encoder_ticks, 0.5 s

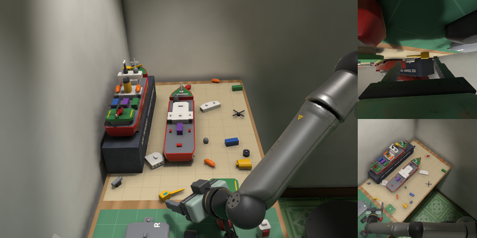R joints -42 75 -7 54 -61 66 -57, 700 284 39, 58 -64 -50, 74 67 1, 82. Torso joints 514. Camera 660 850 649, 6 -83 -55, -100 -3 -6
1572,2901,1970,2662,1355,2805,1395,82,514

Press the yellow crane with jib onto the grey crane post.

1610,2948,1964,2601,1353,2786,1370,76,514
